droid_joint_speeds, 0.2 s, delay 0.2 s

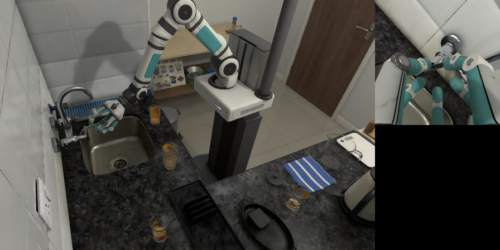R joints 11 35 121 -27 -42 114, 714 -45 1039, 89 14 -42, 7 -98 -18, 42, tips 0 -29 147, 27 -9 147, 17 23 146, -17 23 147, -27 -9 147. Torso joints 763. Base. Camera 797 886 1804, -39 -64 -66, -87 49 5

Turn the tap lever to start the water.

[-0.04, 0.19, -0.26, 0.02, 0.07, 0.02, 0.86, 0.000, 0.039, 0.000, -0.034, 0.015, 0.000, -0.021, -0.031, 0.000, 0.018, -0.024, 0.000, 0.030, 0.006, 0.000, 0.000, 0.000, 0.000, 0.00]
